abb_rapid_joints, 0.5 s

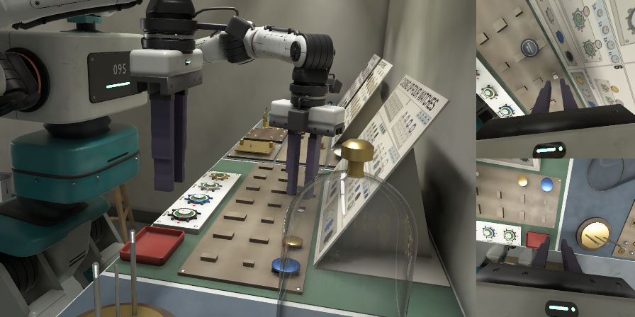R joints 125 60 -104 103 -69 103 -142, 420 -317 143, 0 0 -100, 8 -100 0, 29. L joints 105 -4 -106 50 113 -88 125, 549 -22 47, -1 0 -100, 96 -28 -1, 23. Torso joints 268. Base. Camera 675 -837 332, -29 92 -27, 95 31 4
T_ROB_R: MoveAbsJ [125.5,60.2,-104.2,102.7,-69.4,102.6,-142.1], vmax, fine, tool0;
T_ROB_R: g_MoveTo 29.3;
T_ROB_L: MoveAbsJ [105.4,-3.9,-105.7,50.2,112.7,-87.7,125.1], vmax, fine, tool0;
T_ROB_L: g_MoveTo 23.4;
Set_torso [267.8];
Set_base [0.0,0.0,0.0];

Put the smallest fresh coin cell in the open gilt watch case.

T_ROB_R: MoveAbsJ [125.4,60.2,-104.2,102.7,-69.5,102.4,-142.1], vmax, fine, tool0;
T_ROB_L: MoveAbsJ [104.6,-4.0,-107.4,50.4,112.9,-85.8,125.8], vmax, fine, tool0;
Set_torso [268.7];
Set_base [0.1,-0.1,0.0];
